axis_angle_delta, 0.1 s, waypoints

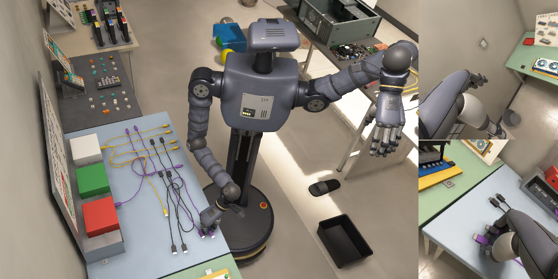R 443 -124 15, 7 3 -100, 59 -81 1, 2, tips 15 35 124, 16 60 126, 7 43 72, -10 40 64, -21 39 58. L 450 302 704, 0 0 -100, -100 0 0, 96, tips 15 12 123, 21 -106 124, 4 -106 125, -13 -107 122, -28 -104 102. Base. Camera 1191 -116 1423, -67 -4 -74, -11 99 5

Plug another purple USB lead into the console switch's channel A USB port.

right position: -0.3 0.1 0.5; rotation: 0.39 0.91 0.16 0.9; gripper: 0.0; thumb: 0.4 3.3 -1.6; index: 0.7 -3.4 -1.7; middle: 0.0 0.0 -0.3; ring: 0.0 0.0 -0.3; little: 0.1 0.0 -0.2
left position: 0.1 0.0 0.0
base: 0.0 0.0 0.1
